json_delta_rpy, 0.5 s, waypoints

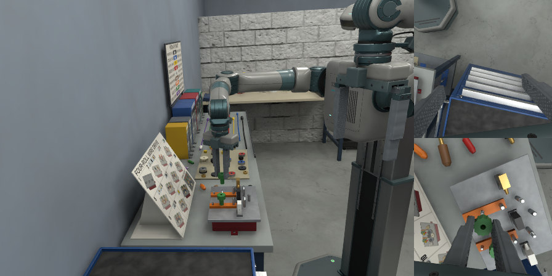R 644 -28 167, 0 0 -100, -61 79 0, 29. L 510 493 448, 0 0 -100, 0 100 0, 128. Base. Camera 993 969 684, -27 -91 -33, -95 30 -5

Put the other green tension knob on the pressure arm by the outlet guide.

{"right": {"position": {"x": 0.1, "y": 0.7, "z": -18.6}, "rotation": {"roll": 0.2, "pitch": -0.3, "yaw": -0.1}, "grip": 0.00}, "left": {"position": {"x": -0.3, "y": -1.4, "z": 0.7}}, "base": {"forward": 0.1, "left": 0.1, "turn_left": 0.0}}
